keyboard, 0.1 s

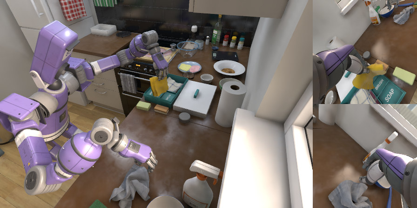R -72 621 361, 9 100 -2, 98 -9 -20, 29, tips 15 25 125, 21 69 125, 4 69 125, -13 69 122. L -6 556 859, -3 100 4, -61 -5 79, 0, tips 16 -39 126, 22 -52 126, 7 -50 126, -13 -47 122. Base. Camera 754, -3 66 75, 100 5 0

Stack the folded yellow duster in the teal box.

L> d3 w18 i1 q2
